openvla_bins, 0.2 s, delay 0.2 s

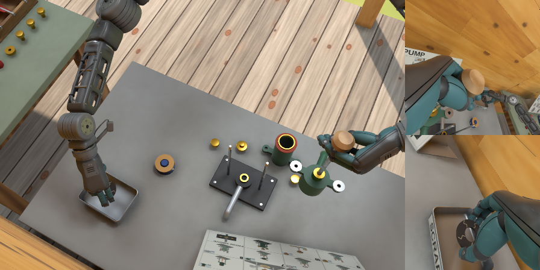R -279 157 1165, 0 50 86, 31 82 -48, 52, tips 16 13 124, 24 80 125, 6 80 125, -10 43 56. L 244 10 812, -80 -29 52, 45 -87 20, 0, tips 15 -53 119, 23 -48 123, 5 -36 118, -10 -44 56. Base. Camera 1174, -3 -44 -90

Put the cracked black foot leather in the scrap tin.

129 134 139 128 128 128 100 128 128 128 128 128 128 128 128 128 128 128 128 128 128 128 128 128 128 0 128 128 128 128 128 128 128 128 128 128 128 128 128 128 128
